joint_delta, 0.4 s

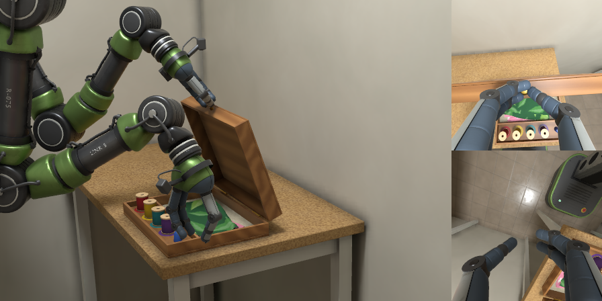R joints 32 -18 137 -20 -84 -151, 312 -413 122, 0 0 -100, -42 91 0, 30, tips 0 -24 145, 12 23 146, -12 23 147. L joints -42 17 127 13 -98 115, 490 -105 303, 61 -1 -79, -15 -98 -10, 0, tips 0 9 144, 12 -3 144, -12 -12 146. Torso joints 637. Base. Camera -206 -1641 674, 42 87 -28, 90 -44 -4

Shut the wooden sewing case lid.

R499501500499499500500t500500500i500500500m500500500 L362327590365626539500t500494498i500502499m500505498 B500500500
